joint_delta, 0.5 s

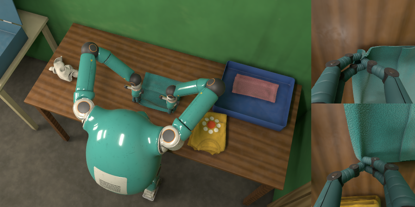R joints 118 53 -120 126 -96 49 -84, 357 -135 46, 0 0 -100, 100 -3 0, 0, tips 0 -3 141, 12 6 144, -12 9 145. L joints 115 47 -113 121 -93 53 94, 362 90 45, 0 0 -100, 100 -3 0, 0, tips 0 4 142, 12 -10 145, -12 0 141. Torso joints 453. Base. Camera -446 -384 1775, 42 19 -89, 34 -94 -3

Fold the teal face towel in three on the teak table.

R526516540390710563292500t500513493i500487494m500483492 L522519539394679561314500t500484491i500517492m500507498 B500500500
